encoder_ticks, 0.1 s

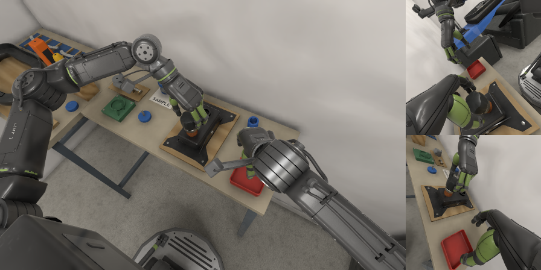R joints 107 52 -91 123 82 -66 41, 435 -113 156, 1 0 -100, 82 57 0, 76, tips 15 1 125, 24 93 126, 6 92 125, -10 40 66, -21 39 59. L joints 97 39 -86 88 121 -73 -47, 480 94 140, -1 0 -100, 7 100 0, 61, tips 15 -9 124, 23 -85 125, 6 -85 125, -10 -40 66, -21 -39 59. Torso joints 350. Base. Camera 200 -170 664, 41 32 -85, 50 -86 -8
3268,2635,1016,3442,2982,1300,2514,76,15,1,125,24,93,126,6,92,125,-10,40,66,-21,39,59,3150,2491,1072,3045,3430,1223,1518,61,15,-9,124,23,-85,125,6,-85,125,-10,-40,66,-21,-39,59,350,0,0,2048

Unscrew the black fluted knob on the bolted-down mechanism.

3269,2635,1017,3443,2984,1299,2514,76,15,1,125,24,93,126,6,92,125,-10,40,66,-21,39,59,3127,2403,1104,2905,3490,1042,1245,61,15,-9,124,23,-85,125,6,-85,125,-10,-40,66,-21,-39,59,349,0,0,2048
